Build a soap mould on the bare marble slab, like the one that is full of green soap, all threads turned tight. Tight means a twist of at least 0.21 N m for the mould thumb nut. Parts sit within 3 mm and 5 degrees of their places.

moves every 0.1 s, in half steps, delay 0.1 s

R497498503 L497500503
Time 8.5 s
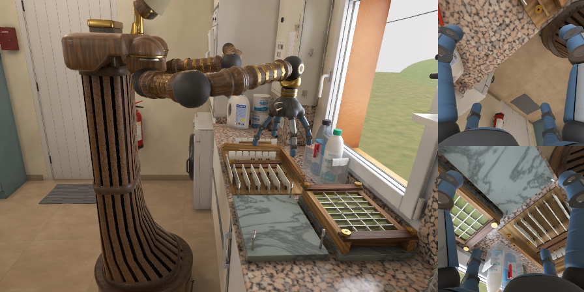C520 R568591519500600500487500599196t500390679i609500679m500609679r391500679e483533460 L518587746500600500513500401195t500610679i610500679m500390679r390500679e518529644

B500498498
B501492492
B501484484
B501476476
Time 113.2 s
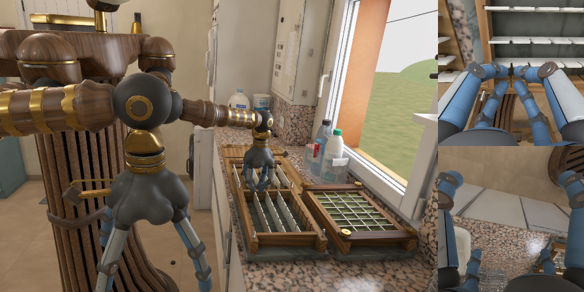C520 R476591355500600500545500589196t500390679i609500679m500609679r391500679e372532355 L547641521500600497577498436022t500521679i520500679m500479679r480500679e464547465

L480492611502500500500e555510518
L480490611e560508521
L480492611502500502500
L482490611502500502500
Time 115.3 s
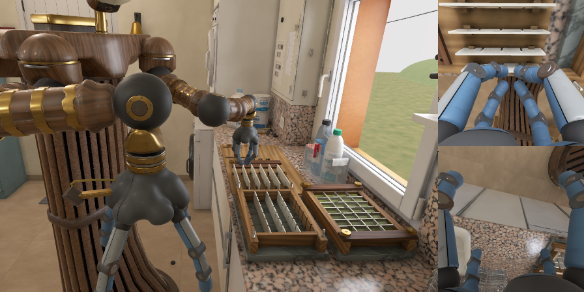C520 R476591355500600500545500589196t500390679i609500679m500609679r391500679e372533355 L538637575500600500577500436022t500521679i520500679m500479679r480500679e499552481

L526554506
L518564506
L509556504
L500542502
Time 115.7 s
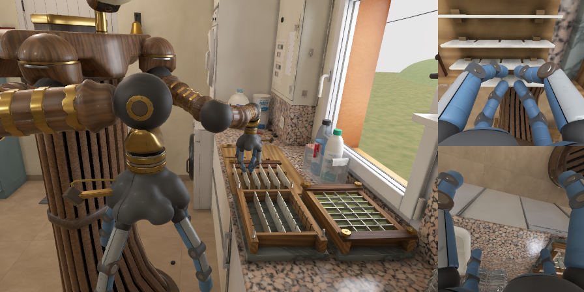C520 R476591355500600500545500589196t500390679i609500679m500609679r391500679e372533355 L543648575499600500577500436022t500521679i520500679m500479679r480500679e502559483

L498532502
L497526503
L498516502
hold
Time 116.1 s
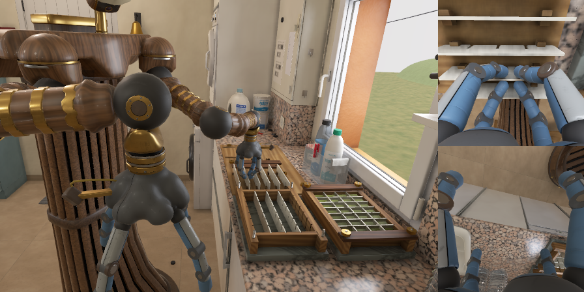C520 R476591355500600500545500589196t500390679i609500679m500609679r391500679e372533355 L543656575500600500577500436022t500521679i520500679m500479679r480500679e501564484

hold
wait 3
L498498502
hold
hold
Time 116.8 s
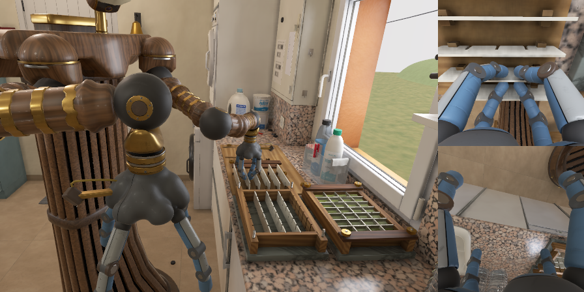C520 R476591355500600500545500589196t500390679i609500679m500609679r391500679e372533355 L544657575500600500577500436022t500521679i520500679m500479679r480500679e501565484

L498500502
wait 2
Lt500495500i495500500m500505500r504500500
hold
Lt500495500i495500500r504500500
Lt500495500i494500500m500505500r505500500
Lt500495500i494500500m500505500r505500500
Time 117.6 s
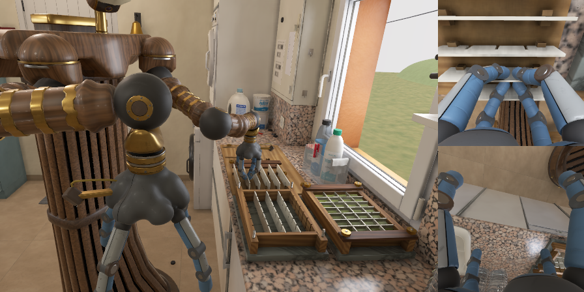C520 R476591355500600500545500589196t500390679i609500679m500609679r391500679e372533355 L543657575500600500577500436013t500516679i516500679m500484679r483500679e501564484

Lt500499500i494500500m500505500r501500500
Lt500497498i496499497m501504497r504500497
Lt500494496i492499494m501508494r508500495
L498490502t500493496i491499494m501509494r510501495
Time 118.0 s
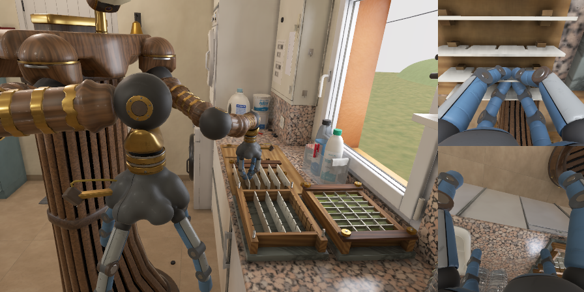C520 R476591355500600500545500589196t500390679i609500679m500609679r391500679e372533355 L543657575500600500577500436009t500514680i513501680m499486680r484500679e501564484

L498472502m501508495r508501496e499478494
L500450492500510500500i492499495e491464486
L502430473500528500500r507502496
L507420451500546500500
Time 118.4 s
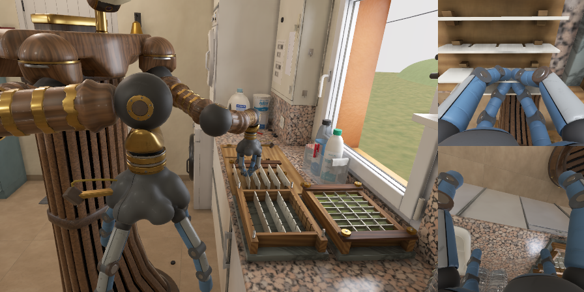C520 R476591355500600500545500589196t500390679i609500679m500609679r391500679e372533355 L544651574500600500575500433007t500513679i512501679m499487678r486499678e501560483

L511422432500562500500
L514430419500572500500
L517438412500574502500e434466464
L520450407500574502500
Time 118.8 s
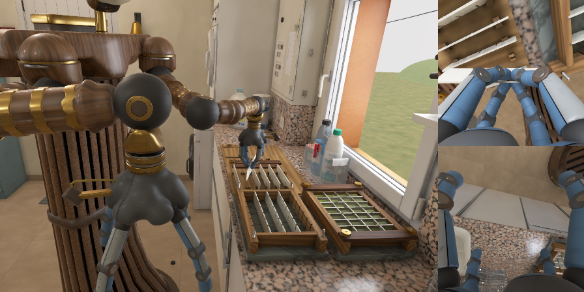C520 R476591355500600500545500589196t500390679i609500679m500609679r391500679e372533355 L546634560501600500539500408006t500513679i513501678m499487678r486499678e488553474

L524462400498576500500
L525478396498576500500
L525496396498574500500e448496481
L523520404498570500500i492498496m502507496r507503496e456510485
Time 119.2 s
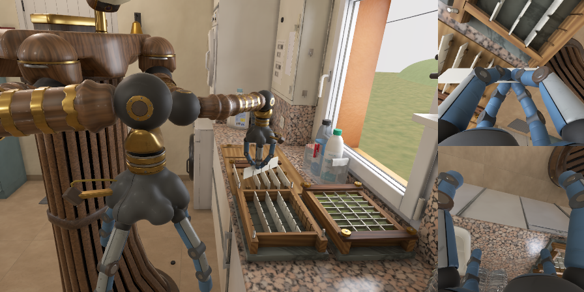C520 R476591355500600500545500589196t500390679i609500679m500609679r391500679e372533355 L551626538500600501483501401006t500513679i512501678m499487678r486499678e474549468

L519540420498566500500e467528491
L513550448498552500500e478532495
L507552476498528498500e492532500
L503534493498510498500e498518500
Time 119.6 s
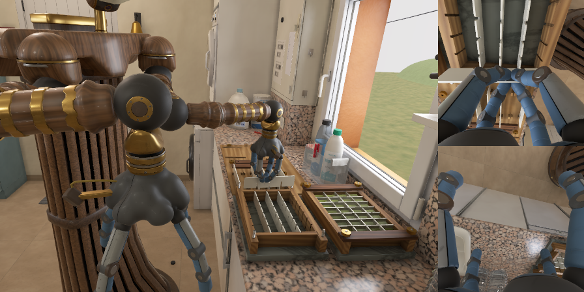C520 R476592355500600500545500589196t500390679i609500679m500609679r391500679e372533355 L555633520499600501439500421007t500513679i513501679m499487678r486499678e467553466

L500516502
hold
hold
hold
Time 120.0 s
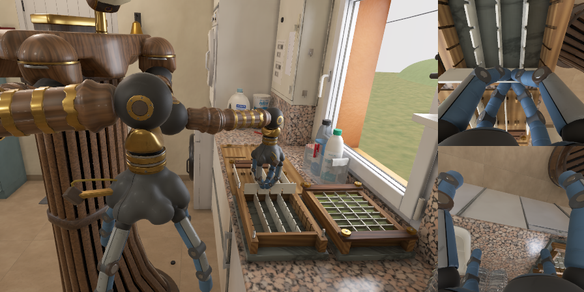C520 R476591355500600500545500589196t500390679i609500679m500609679r391500679e372533355 L555638518500600500435500424007t500513679i513501679m499487678r486499678e467555466

L497502503496498501500m503507496r507504496
L497506503494498501500
L499508504
L499508504
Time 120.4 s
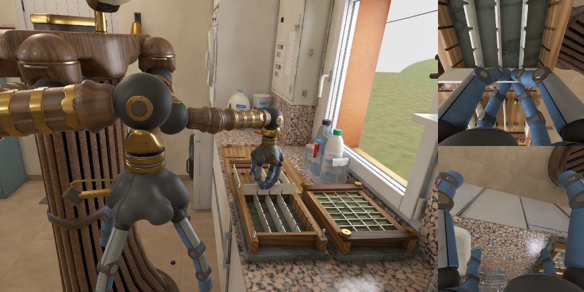C520 R476591355500600500545500589196t500390679i609500679m500609679r391500679e372533355 L555639518499600498436498423007t500513679i513501679m499487678r486500678e468555466

L498510502
L498514502
L498522502
L499530504
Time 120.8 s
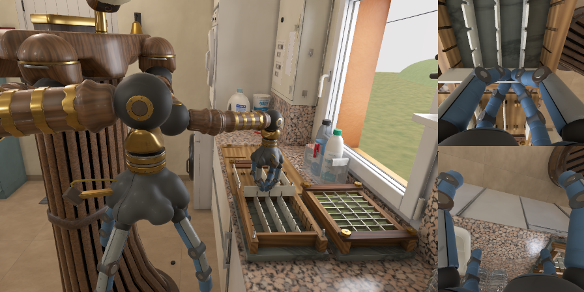C520 R476591355500600500545500589196t500390679i609500679m500609679r391500679e372533355 L555641518499600498436498423007t500513679i513501679m499487678r486500678e468557466

L499538504
L498542502
L498534502i492497495r507505496e503516503
L499522504
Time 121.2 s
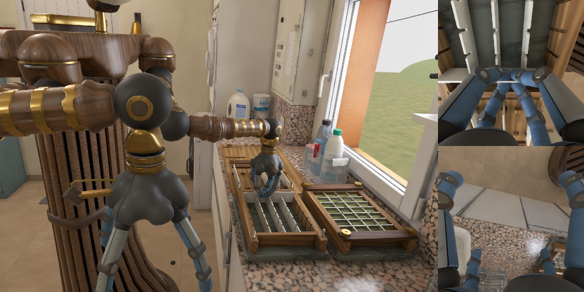C520 R476591355500600500545500589196t500390679i609500679m500609679r391500679e372533355 L555649518499600498436498423007t500513679i513501679m499487678r486500678e468562467

L498510502
hold
hold
hold
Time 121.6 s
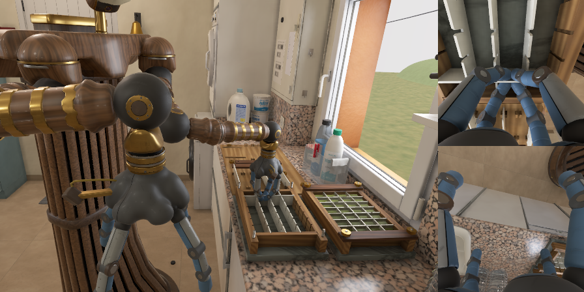C520 R476591355500600500545500589196t500390679i609500679m500609679r391500679e372533355 L555652518499600498436498423006t500513679i513501678m499487678r487500678e468563467

L498500502
hold
Lt500494496m504506497r506505497
hold
Lt500496498i495498497m502503498r504503498
L499500504t500499500i499500500m500501500r501501500
Lt500501500i501500500m500499500r499500500
